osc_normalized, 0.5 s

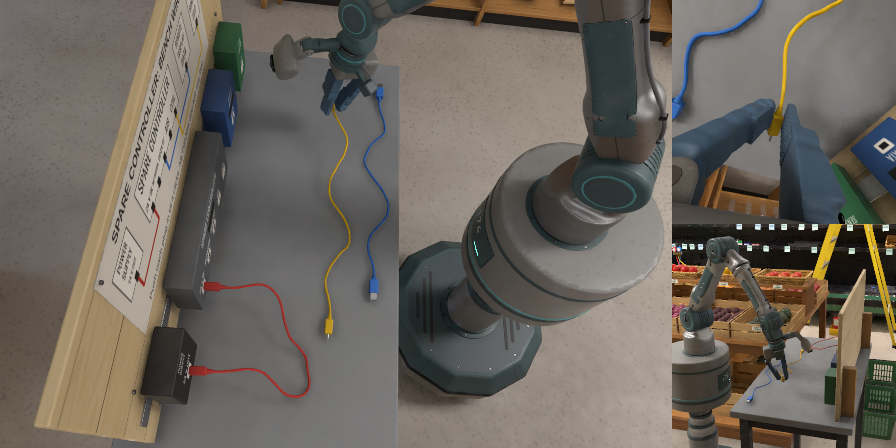R 530 -195 925, 19 7 -98, 91 37 20, 13. Base. Camera 548 491 1801, -5 -43 -90, -99 -6 8

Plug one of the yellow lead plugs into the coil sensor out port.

[0.172, -0.230, 0.116, -0.013, 0.032, 0.561, 1.00, 0.000, 0.000, 0.000]
